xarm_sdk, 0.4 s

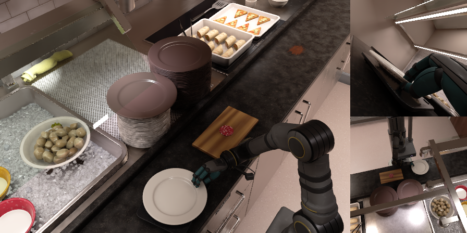R 411 72 923, 24 72 -66, 36 56 74, 0, tips 13 34 103, 17 45 103, 6 48 103. Camera 81 559 1821, 46 -54 -70, -78 -62 -4
arm.set_servo_cartesian([411.5, 72.0, 922.6, 131.4, -7.3, 155.2])
arm.set_gripper_position(4)
arm.move_thumb(13.4, 33.7, 102.9)
arm.move_index(16.9, 45.0, 102.8)
arm.move_middle(5.5, 48.3, 103.0)

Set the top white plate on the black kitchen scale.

arm.set_servo_cartesian([413.7, 73.8, 927.0, 132.3, -8.0, 155.1])
arm.set_gripper_position(0)
arm.move_thumb(14.9, 42.7, 98.4)
arm.move_index(17.0, 39.5, 100.8)
arm.move_middle(5.1, 44.8, 102.0)
